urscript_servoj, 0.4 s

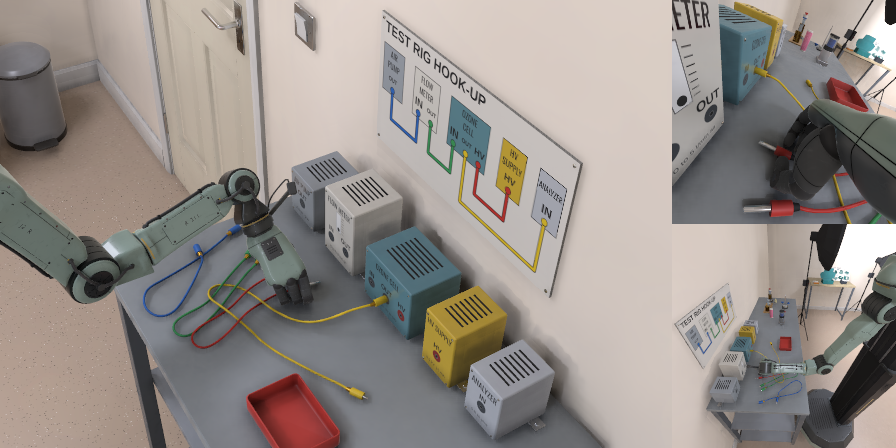R joints -3 19 80 -40 -95 106, 641 -114 -2, 25 -7 -97, -23 -97 1, 10, tips 22 35 129, 23 77 131, 8 52 90, -13 48 80. Torso joints 732. Base. Camera -99 -1202 1366, 45 59 -67, 80 -60 1
servoj([-0.0482, 0.3394, 1.3949, -0.6977, -1.6647, 1.8484])
rq_move(233)
set_thumb([0.022, 0.035, 0.129])
set_index([0.023, 0.077, 0.131])
set_middle([0.008, 0.052, 0.090])
set_ring([-0.013, 0.048, 0.080])
set_torso([0.732])
set_base([0.000, 0.000, 0.0000])

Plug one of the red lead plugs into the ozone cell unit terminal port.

servoj([-0.0491, 0.3428, 1.3880, -0.6967, -1.6703, 1.8603])
rq_move(250)
set_thumb([0.022, 0.040, 0.129])
set_index([0.025, 0.069, 0.131])
set_middle([0.008, 0.053, 0.090])
set_ring([-0.013, 0.048, 0.081])
set_base([0.000, 0.000, -0.0002])
